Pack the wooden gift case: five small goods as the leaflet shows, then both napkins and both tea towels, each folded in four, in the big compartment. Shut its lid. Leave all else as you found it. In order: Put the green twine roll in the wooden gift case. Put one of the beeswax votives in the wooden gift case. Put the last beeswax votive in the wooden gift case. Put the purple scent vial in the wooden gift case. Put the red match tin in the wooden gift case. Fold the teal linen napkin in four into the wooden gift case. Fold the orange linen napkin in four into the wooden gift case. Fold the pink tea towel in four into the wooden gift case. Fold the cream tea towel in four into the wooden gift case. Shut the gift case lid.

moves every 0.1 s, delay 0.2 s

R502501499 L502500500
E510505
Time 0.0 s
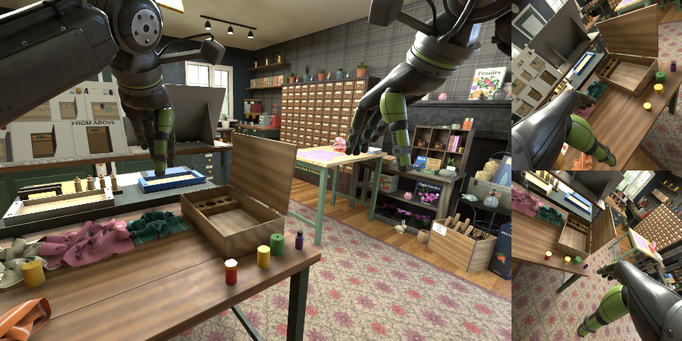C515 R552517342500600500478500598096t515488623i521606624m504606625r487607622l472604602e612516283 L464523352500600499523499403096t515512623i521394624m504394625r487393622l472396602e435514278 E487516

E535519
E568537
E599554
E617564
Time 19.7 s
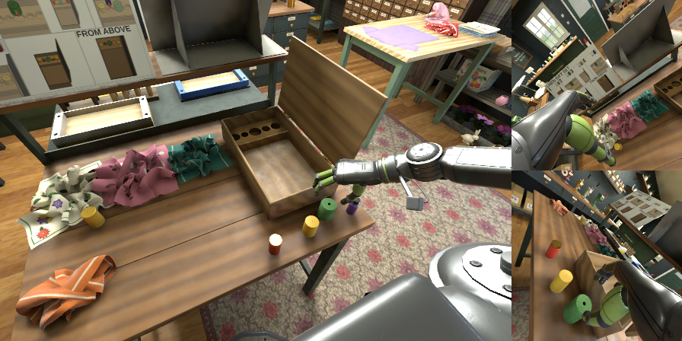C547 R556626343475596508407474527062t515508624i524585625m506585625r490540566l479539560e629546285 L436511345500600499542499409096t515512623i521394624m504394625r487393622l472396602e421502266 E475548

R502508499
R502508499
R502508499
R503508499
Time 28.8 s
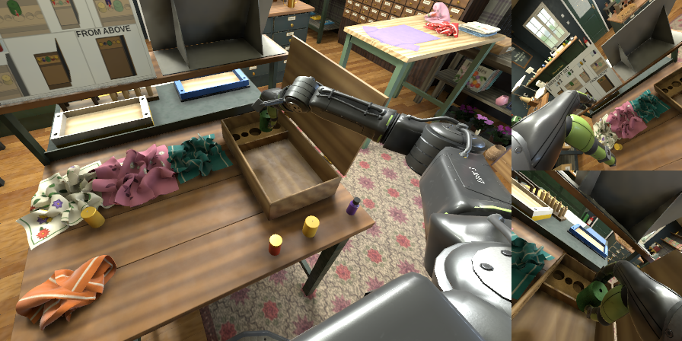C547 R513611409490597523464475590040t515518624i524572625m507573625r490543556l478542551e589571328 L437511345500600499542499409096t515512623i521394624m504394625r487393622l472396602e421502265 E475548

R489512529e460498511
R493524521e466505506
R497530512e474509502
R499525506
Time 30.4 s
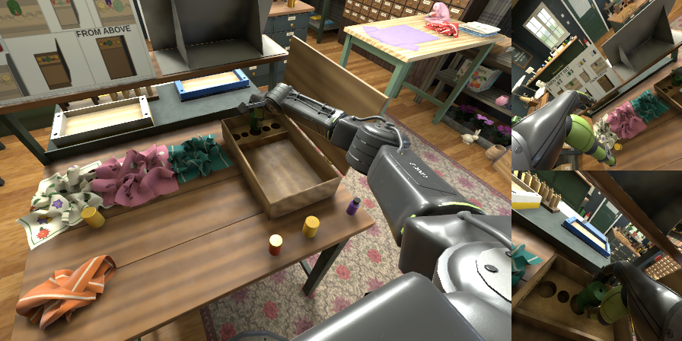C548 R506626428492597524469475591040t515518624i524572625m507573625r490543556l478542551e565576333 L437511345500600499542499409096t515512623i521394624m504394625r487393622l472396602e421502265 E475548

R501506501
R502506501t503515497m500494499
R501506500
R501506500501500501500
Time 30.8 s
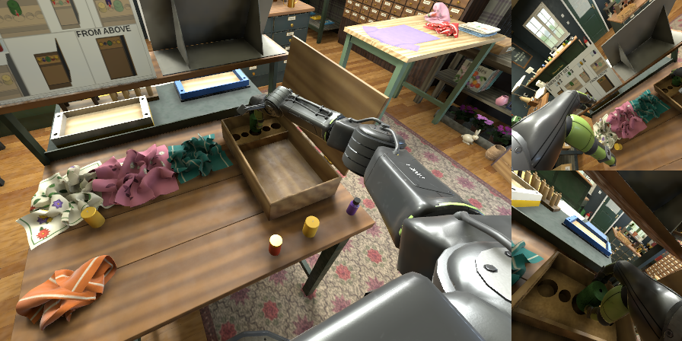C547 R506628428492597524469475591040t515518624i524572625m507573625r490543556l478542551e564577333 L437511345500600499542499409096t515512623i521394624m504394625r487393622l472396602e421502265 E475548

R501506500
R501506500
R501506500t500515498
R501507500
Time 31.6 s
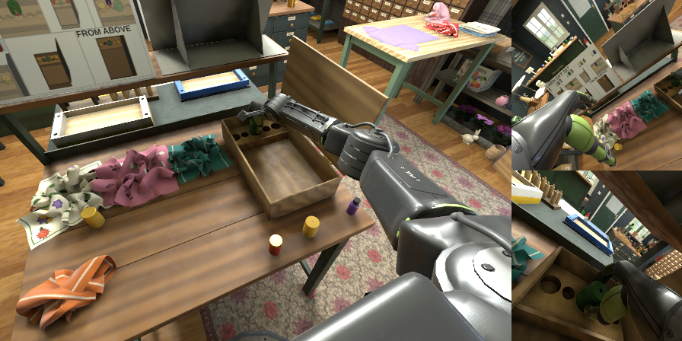C547 R506633428491596525469474591040t516518625i524572625m507573625r490543556l478542551e562579333 L437511345500600499542499409096t515512623i521394624m504394625r487393622l472396602e421502265 E475548

R501506500
R501506500
R501505500
hold
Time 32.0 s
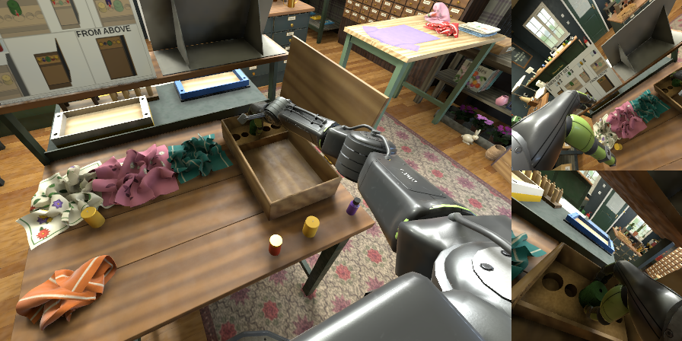C548 R506636428491596525469474591040t516518625i524572625m507573625r490543556l478542551e561580332 L437511345500600499542499409096t515512623i521394624m504394625r487393622l472396602e421502265 E475548

hold
Rt500512498i499494499m500495499
Rt500504500i500498500m500498500
Rt500499500i500501500m500501500
Rt500497500i500503500m500503500
Rt500495500i500505500m500505500
hold
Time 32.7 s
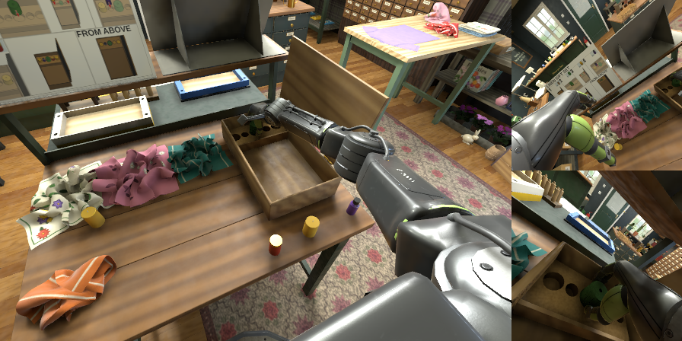C547 R505636428491596525469474591042t516517625i524574625m507575626r490543556l478542551e560580332 L437511345500600499542499409096t515512623i521394624m504394625r487393622l472396602e421502265 E475548

Rt500495500
Rt500495500
Rt500495500
Rt500494500
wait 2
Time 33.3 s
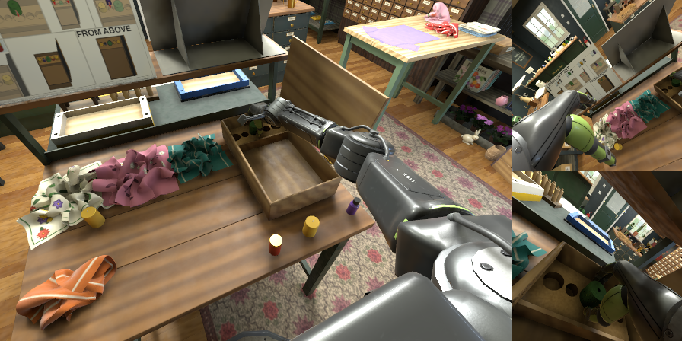C547 R505636428491596525469474591050t516514624i524578625m507579626r490543556l478542551e560580332 L437511345500600499542499409096t515512623i521394624m504394625r487393622l472396602e421502265 E475548

Rt500495500
R502501500
R502493499t500495500
R502483499
R501469499t500501500m500501500r500500501l500500501
R502461496500499500500t500504500r500499502e513481505
R506462486500498500500t500505500l500499504
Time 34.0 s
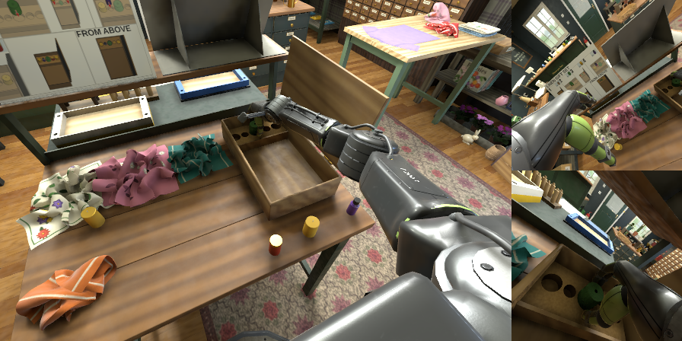C548 R506633428491597525469474591055t516508624i524578625m507579626r490543556l478542551e562579332 L437511345500600499542499409096t515512623i521394624m504394625r487393622l472396602e421502265 E475548

R510469475499497500500t499504500i500501500r500497504
R514481466499495500500r500499506l501498505
R516492461500493500500r500499505l500500503
R517498459500493500500r500500504l500500502
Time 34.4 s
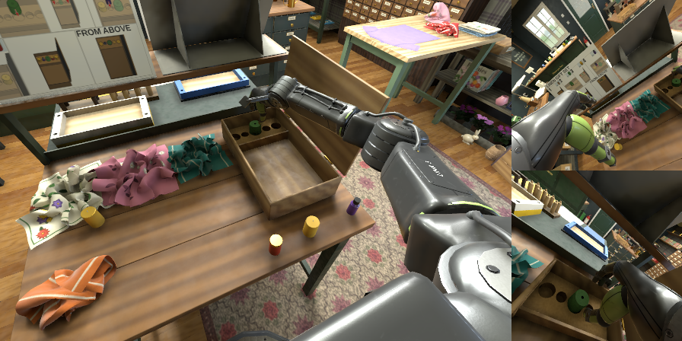C547 R507617423491596525467474591051t516513624i524578625m507580626r490541559l478541554e574573332 L437511345500600499542499409096t515512623i521394624m504394625r487393622l472396602e421502265 E475548

R516499458499493500500l500500502
R516500458499493500500r500500502l501499502
R517500458499493500500l501499502
R517500458499493500500e527490484
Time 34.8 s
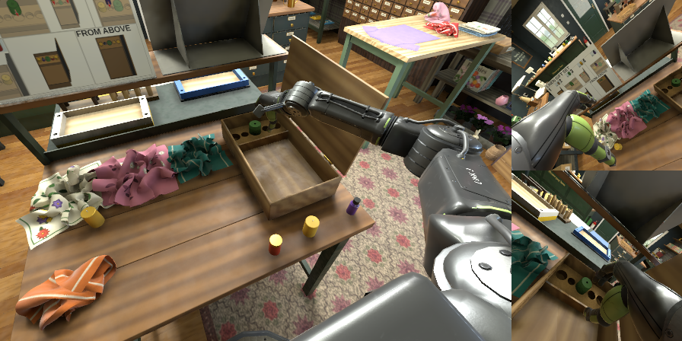C547 R514614406489596524458473587051t515514624i524579625m507580626r490540565l478540558e592572326 L437511345500600499542499409096t515512623i521394624m504394625r487393622l472396602e421502265 E475548

R516500458499494501500e526488483
R516500458499494501500e525487482
R517500458499493500500
R517500458499493500500
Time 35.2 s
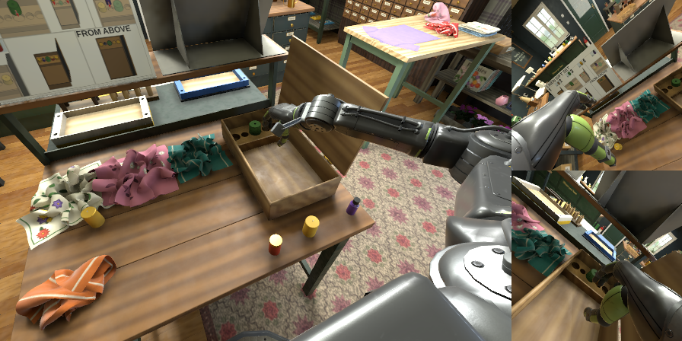C547 R520613388487596523450474583051t515514624i524579625m507580626r490540566l479539560e606568317 L437511345500600499542499409096t515512623i521394624m504394625r487393622l472396602e421502265 E475548

R516500459499493500500
R516500460500491500500
R516501462499489500500
R515503467499487500500
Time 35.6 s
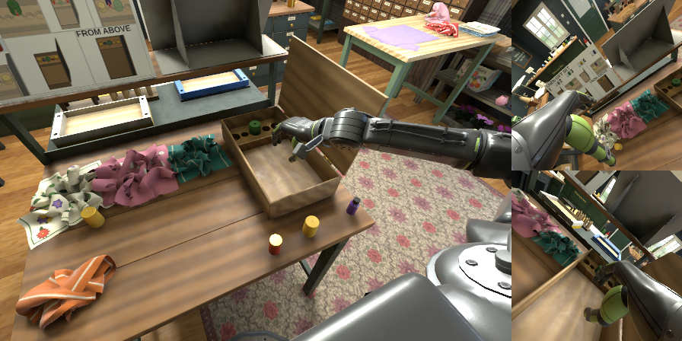C547 R526612370485597521442474577051t515514624i524579625m507580626r490540566l479539560e618561307 L437511345500600499542499409096t515512623i521394624m504394625r487393622l472396602e421502266 E475548

R513504472499485500500
R512504475499484500500
R513503475500483500500
R514503476500483500500
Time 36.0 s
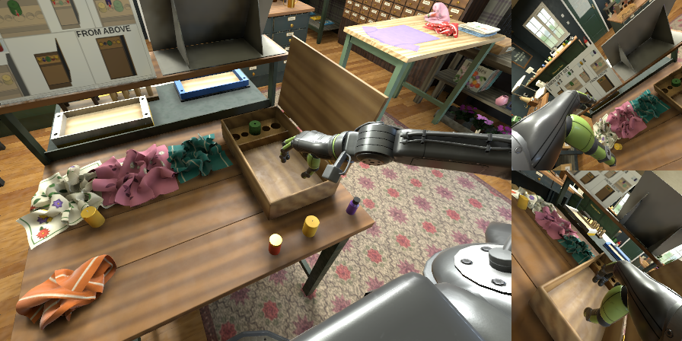C547 R532612355482597518429475566051t515514624i524579625m507580626r490540566l479539560e625552297 L437511345500600499542499409096t515512623i521394624m504394625r487393622l472396602e421502266 E475548

R515503476499484500500
R514504476499484500500
R514504476500483500500
R514503477500483500500
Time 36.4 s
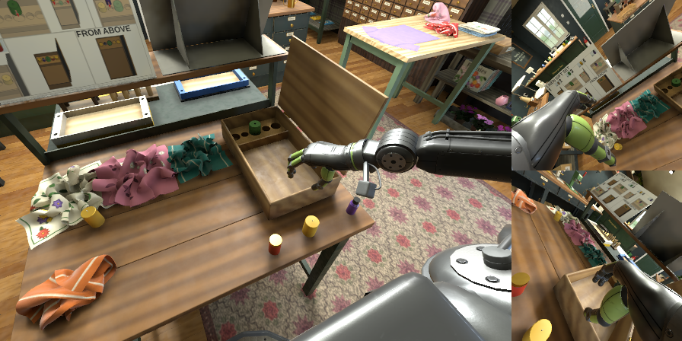C547 R536613345478597513415475547051t515514624i524579625m507580626r490540566l479539560e628546289 L437511345500600499542499409096t515512623i521394624m504394625r487393622l472396602e421502266 E475548

R513505477499484501500
R511516480499487501500
R510526484500491500500
R508529489500495500500
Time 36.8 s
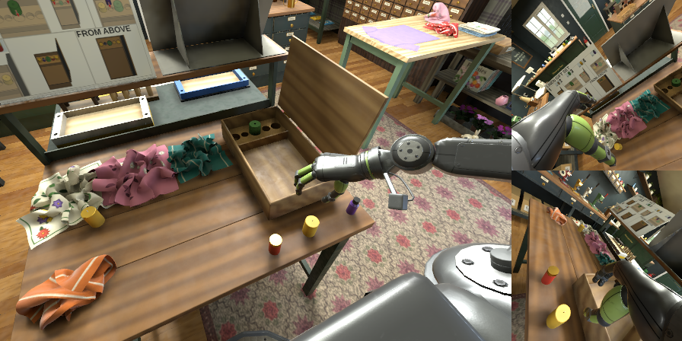C547 R540614334476597507407475526051t515514624i524579625m507580626r490540566l479539560e630543284 L437511345500600499542499409096t515512623i521394624m504394625r487393622l472396602e421502266 E475548

R506525495
R504515498
R504506499
hold
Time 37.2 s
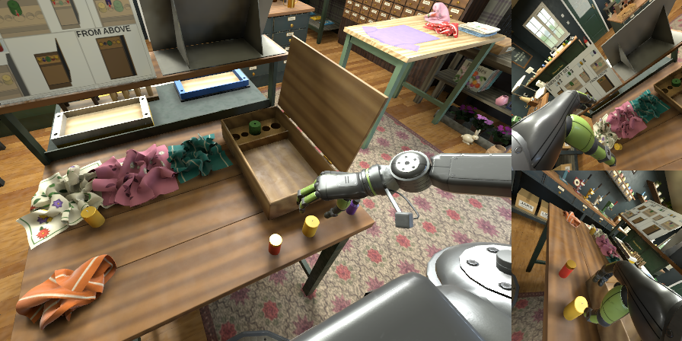C547 R542624329475597505405475518051t515514624i524579625m507580626r490540566l479539560e629546286 L436511345500600499542499409096t515512623i521394624m504394625r487393622l472396602e421502266 E475548

hold
hold
hold
hold
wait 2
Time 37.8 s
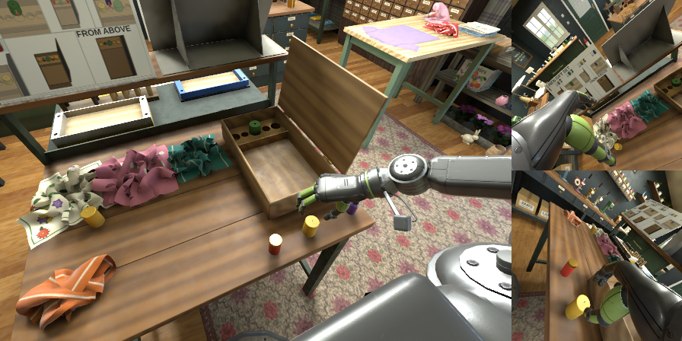C547 R542625329475597505405475518051t515514624i524579625m507580626r490540566l479539560e629546286 L436511345500600499542499409096t515512623i521394624m504394625r487393622l472396602e421502266 E475548

R504506500
R504510500
R503514500
R503517499
R503519499
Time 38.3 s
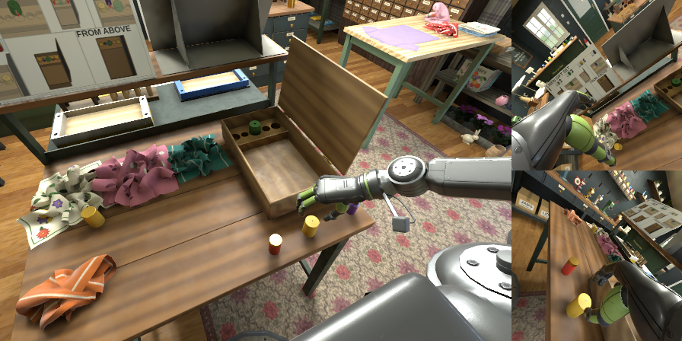C547 R543627329475597505405475518051t515514624i524579625m507580626r490540566l479539560e629547287 L436511345500600499542499409096t515512623i521394624m504394625r487393622l472396602e421502266 E475548

R503519500
R503520499500500501500
R503519499
R503516499
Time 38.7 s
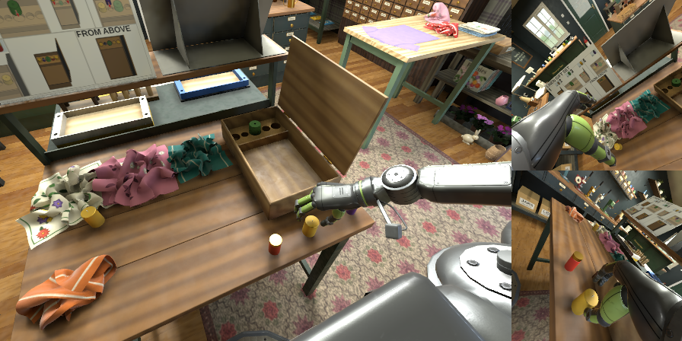C547 R542634329475597505405475518051t515514624i524579625m507580626r490540566l479539560e628550290 L437511345500600499542499409096t515512623i521394624m504394625r487393622l472396602e421502266 E475548

R503513498
R503509498
hold
hold
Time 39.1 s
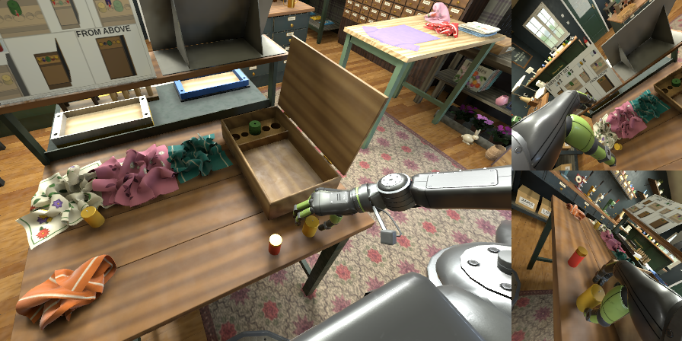C547 R542639329475597505405474518051t515514624i524579625m507580626r490540566l479539560e627552293 L436511345500600499542499409096t515512623i521394624m504394625r487393622l472396602e421502266 E475548

Rt500505500i500495500m499494500
hold
Rt500505500i500495500m500494500
Rt500504500i500495500m500494500
Rt500504500i500495500m500494500
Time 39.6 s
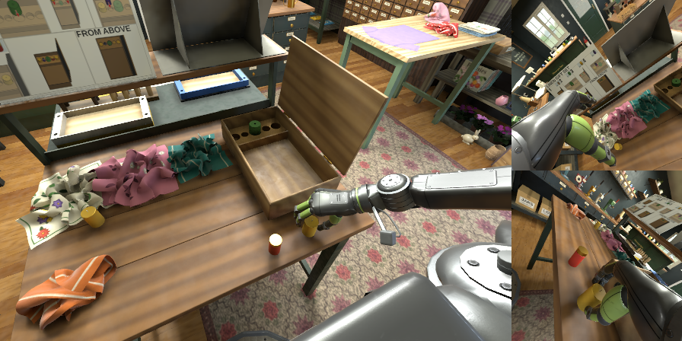C547 R542639329475597505405474518042t515518624i524575625m506574626r490540566l479539560e627552293 L436511345500600499542499409096t515512623i521394624m504394625r487393622l472396602e421502266 E475548

Rt500504500i500495500m500494500
Rt499500500i500495500m500497499
Ri500497500m500499499
Rt500507499m500496499
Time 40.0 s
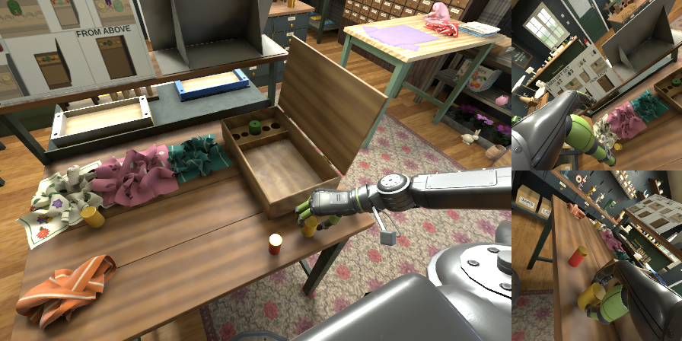C547 R542639329475597505405474518034t515520625i524569626m506569626r490540566l479539560e627552293 L436511345500600499542499409096t515512623i521394624m504394625r487393622l472396602e421502266 E475548

Rt501514497i499497499m500494498r500500497l500500498
Rt502518496i499495498m500492497l501500497
Ri499494498r500500497
Ri499493498m500491497r500500497l501501497
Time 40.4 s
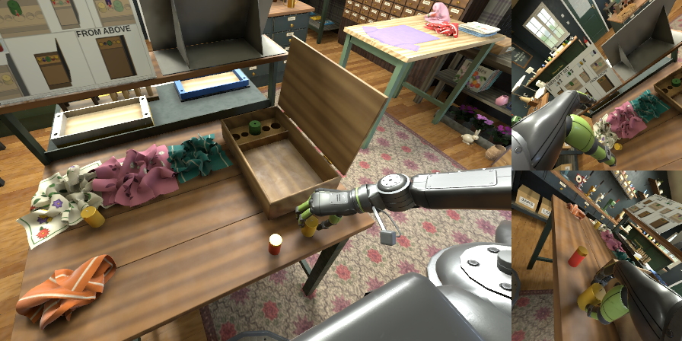C547 R542639329475597505405474518032t515521624i524568626m506568626r490540564l479539558e627552293 L437511345500600499542499409096t515512623i521394624m504394625r487393622l472396602e421502266 E475548

Rr500500497
Rr500500497l500500498
R503502499r500500497l500500498
R504495499
R504487499500501500500t500516497m499492498r500501498l500501498
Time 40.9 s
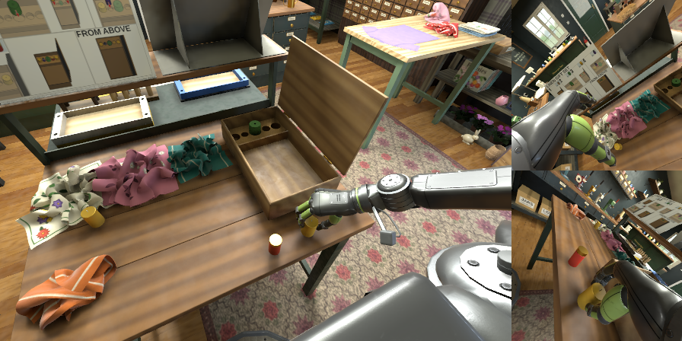C547 R542639329475597505405474518031t516522624i524568625m506568625r491540560l479540555e627552293 L437511345500600499542499409096t515512623i521394624m504394625r487393622l472396602e421502266 E475548

R504477499500503500500
R503469499500503501500
R504464499500503501500r499501499l500501499
R504464500500503500500
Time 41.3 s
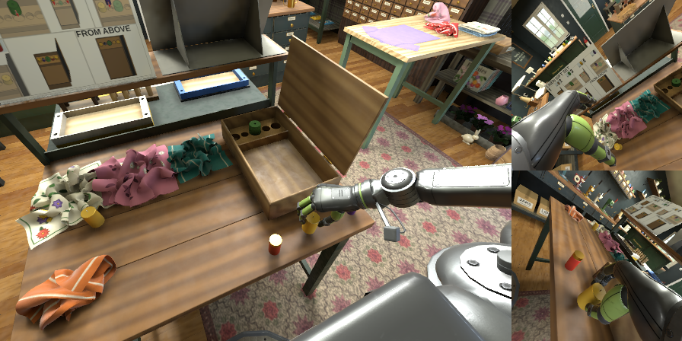C547 R542633329475597505405474520031t515522624i524568625m506568626r491541558l479541552e628549289 L436511345500600499542499409096t515512623i521394624m504394625r487393622l472396602e421502266 E475548

R501467503500505500500
R499471506500507500500r500501499
R496481510500510500500
R494491514500512500500
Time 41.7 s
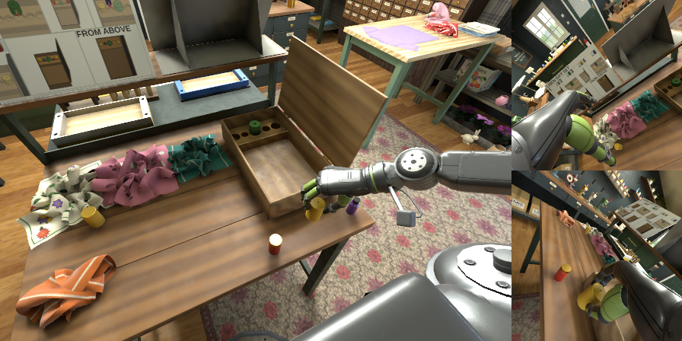C547 R542617330475597507407474525031t515522624i524568625m506568626r490541557l478541551e630542282 L436511345500600499542499409096t515512623i521394624m504394625r487393622l472396602e421502266 E475548

R492496515500512501500e493494516
R492497514500510502500
R494498512500509502500
R494499512499509501500
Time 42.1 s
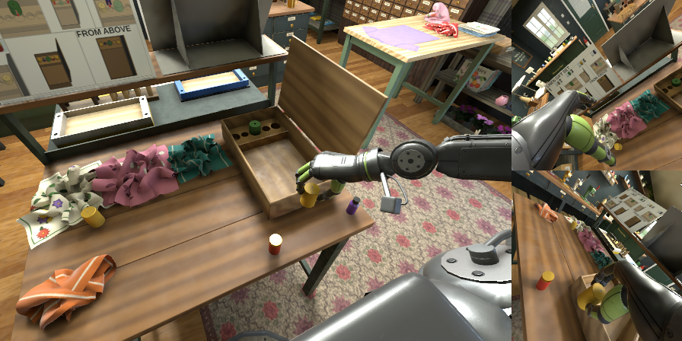C547 R537611335477597511412475540031t515522624i524568625m506568626r490542556l478542551e629538286 L436511345500600499542499409096t515512623i521394624m504394625r487393622l472396602e421502266 E475548

R490498517499512501500
R486498522500515500500
R484498524501517500500
R484497524501517501500
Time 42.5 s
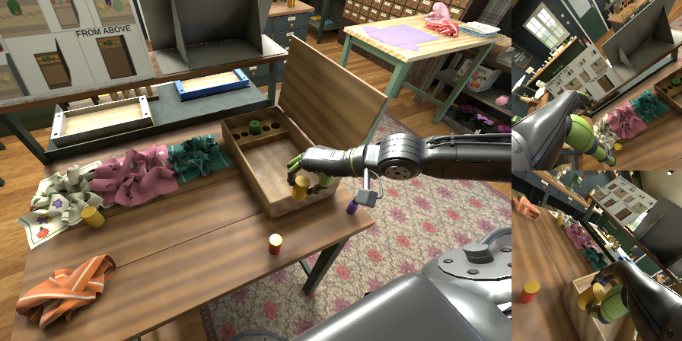C547 R532610341478597513419474552031t515522624i524568625m506568626r490542556l478542551e627543290 L437511345500600499542499409096t515512623i521394624m504394625r487393622l472396602e421502266 E475548

R484497523500517501500
R484498522500516500500
R483499524500514500500
R483500527500511500500
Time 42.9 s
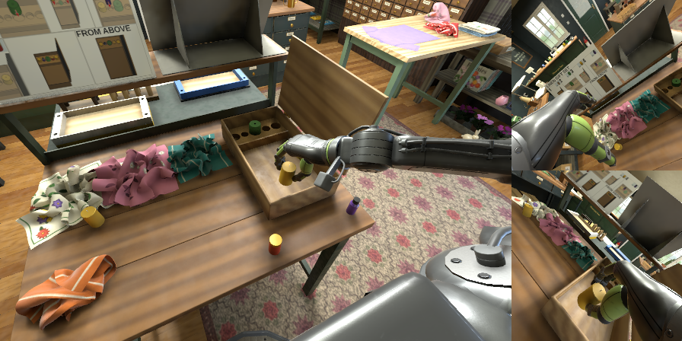C547 R525609351481596519434474570031t515522624i524568625m506568626r490542556l478542551e623556299 L437511345500600499542499409096t515512623i521394624m504394625r487393622l472396602e421502266 E475548

R483501530500508500500
R483501532501505500500
R483502532501503500500
R484502532500502500500
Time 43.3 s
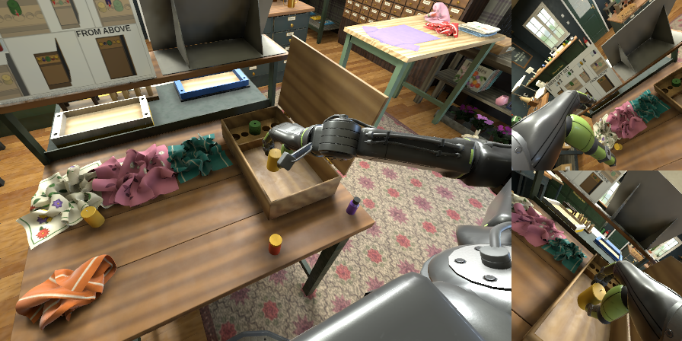C547 R517608363485597521447474581031t515522624i524568625m506568626r490542556l478542551e613568310 L437511345500600499542499409096t515512623i521394624m504394625r487393622l472396602e421502266 E475548

R484502532500502500500
R484502532501503500500e467509521
R483502532501503500500
R483501532501503501500
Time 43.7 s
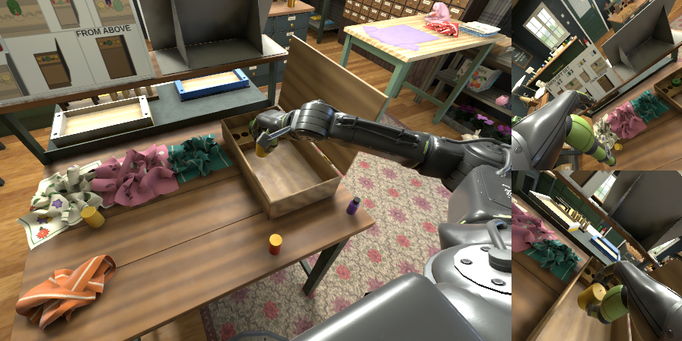C547 R509609377486597522450474583031t515522624i524568625m506568626r490542556l478542551e602575318 L437511345500600499542499409096t515512623i521394624m504394625r487393622l472396602e421502266 E475548

R484502532500503501500
R484501533501503500500
R484501533501502500500
R484501532501502500500
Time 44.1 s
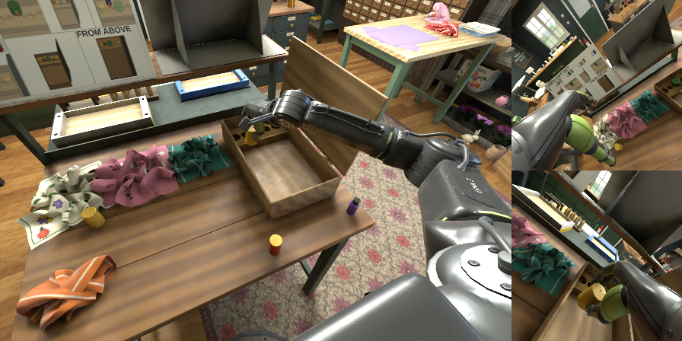C547 R502610391487597522454474585031t515522624i524568625m506568626r490542556l478542551e590578325 L437511345500600499542499409096t515512623i521394624m504394625r487393622l472396602e421503265 E475548

R484501532501503500500
R483502532501503500500
R484506531500503501500
R486512528500503501500e460495508
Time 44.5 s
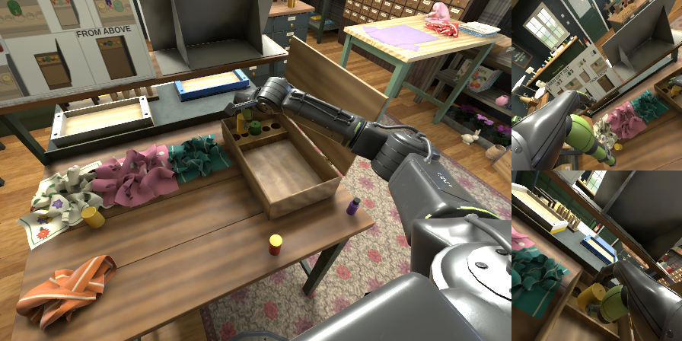C547 R494610406488597523457474587031t515522624i524568625m506568626r490542556l478542551e576578330 L437511345500600499542499409096t515512623i521394624m504394625r487393622l472396602e421502265 E475548

R491523521e467499504
R496530513t499516497m501492498r500501499
R499529506
R500522503
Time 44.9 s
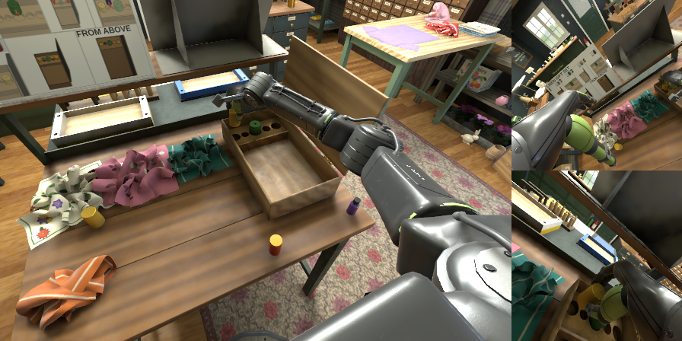C547 R488616417489597523460475588031t515522624i524568625m506568626r490542556l478542551e562577333 L437511345500600499542499409096t515512623i521394624m504394625r487393622l472396602e421502265 E475548

R501513501501500500500
hold
Rt502516496
hold
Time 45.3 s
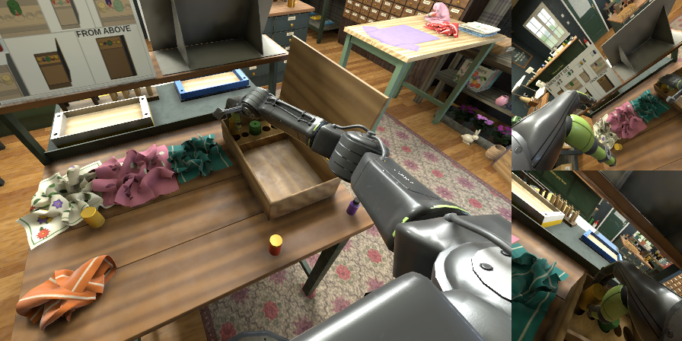C548 R487625419489597523460474588031t514522625i524568625m507568626r490543556l478542551e557580332 L437511345500600499542499409096t515512623i521394624m504394625r487393622l472396602e421502265 E475548

hold
R502503500
R502505500
R502506500
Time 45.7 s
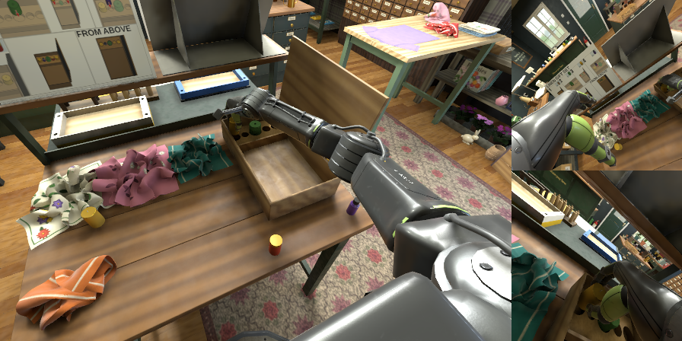C547 R487625419489596524460474588031t514522624i524568625m507568626r490543556l478542551e558581332 L437511345500600499542499409096t515512623i521394624m504394625r487393622l472396602e421502265 E475548

R502506500
R501507500500501499500
R501507500
R501506500
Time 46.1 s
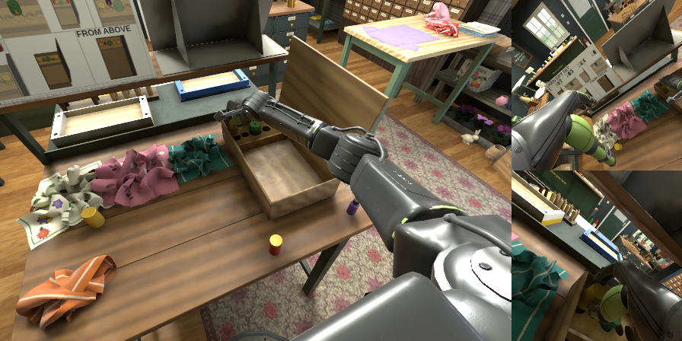C547 R487627420489596524460474588031t514522624i524568625m507568626r490543556l478542551e557581332 L437511345500600499542499409096t515512623i521394624m504394625r487393622l472396602e421502265 E475548

R502506500
R501506500
R501506500
R502506499
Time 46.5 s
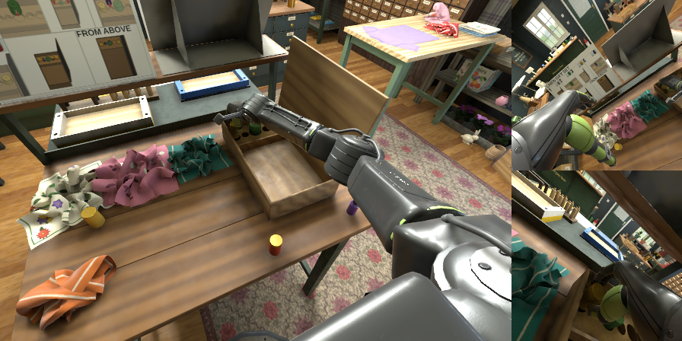C547 R487630420490597524461474588031t514522624i524568625m507568626r490543556l478542551e556582332 L437511345500600499542499409096t515512623i521394624m504394625r487393622l472396602e421502265 E475548

R502506499
R502506500t503516497m499491497
R501506500
R501506499
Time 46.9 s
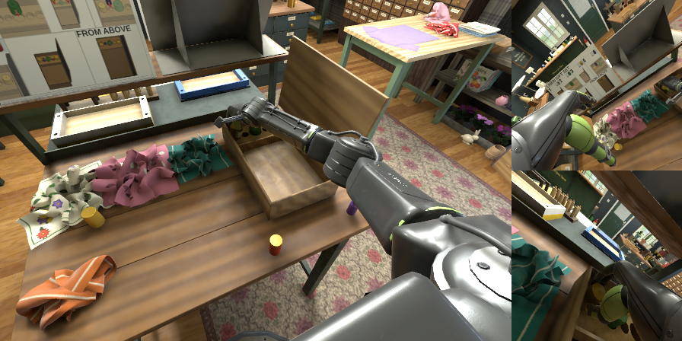C547 R487632420490597524461474588031t514522624i524568625m507568626r490543556l478542551e555583331 L437511345500600499542499409096t515512623i521394624m504394625r487393622l472396602e421502265 E475548

R501506499
R501507500
R501507500t500516496i499494499m500493497
hold
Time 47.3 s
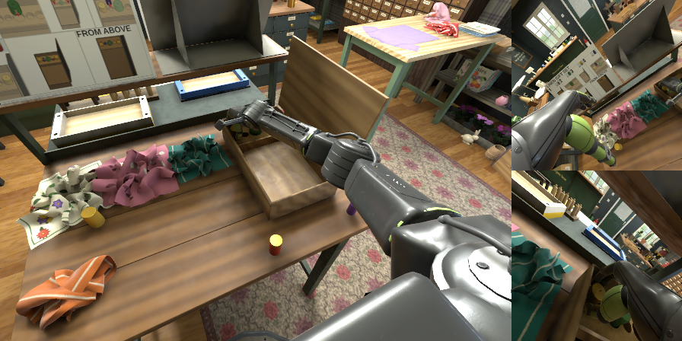C547 R487635420490597524461474588031t516521625i524568625m506567626r490543556l478542551e554584331 L437511345500600499542499409096t515512623i521394624m504394625r487393622l472396602e421502265 E475548

R502502499
hold
hold
hold
